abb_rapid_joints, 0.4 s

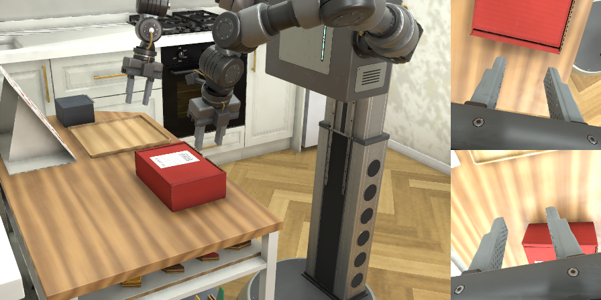R joints 117 41 -122 117 -59 -2 75, 534 -273 176, 27 9 -96, -96 4 -27, 44. L joints 115 23 -124 103 -46 22 -100, 530 122 183, -3 -29 -96, -100 5 1, 44. Torso joints 781. Base. Camera 1123 1066 657, -51 -76 -41, -83 56 1
T_ROB_R: MoveAbsJ [116.6,41.2,-122.3,116.7,-59.3,-2.1,74.6], vmax, fine, tool0;
T_ROB_R: g_MoveTo 43.9;
T_ROB_L: MoveAbsJ [115.4,23.2,-123.5,102.6,-45.6,22.4,-100.2], vmax, fine, tool0;
T_ROB_L: g_MoveTo 43.8;
Set_torso [781.3];
Set_base [0.0,0.0,0.0];

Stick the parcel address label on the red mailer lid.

T_ROB_R: MoveAbsJ [116.5,41.3,-122.3,116.8,-59.2,-2.2,74.5], vmax, fine, tool0;
T_ROB_L: MoveAbsJ [117.1,26.7,-124.9,103.2,-45.8,23.1,-102.8], vmax, fine, tool0;
